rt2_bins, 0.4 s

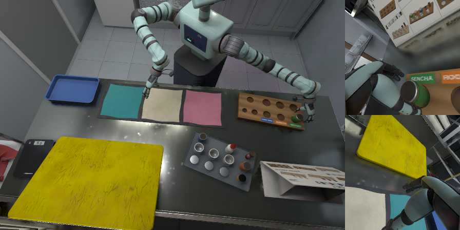R 557 63 194, 0 0 -100, 100 0 0, 81, tips 13 -10 103, 18 89 104, 3 90 105. L 4 804 80, 0 0 -100, -29 -96 0, 68, tips 13 1 105, 18 -79 106, 3 -79 105. Base. Camera 906 530 1055, -33 -29 -90, -68 73 1

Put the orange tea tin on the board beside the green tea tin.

0 128 128 128 128 128 128 0 128 128 128 128 128 128 128 128 128 156 118 164 128 128 125 39 128 128 128 128 128 128 128 128 128 128 128 128
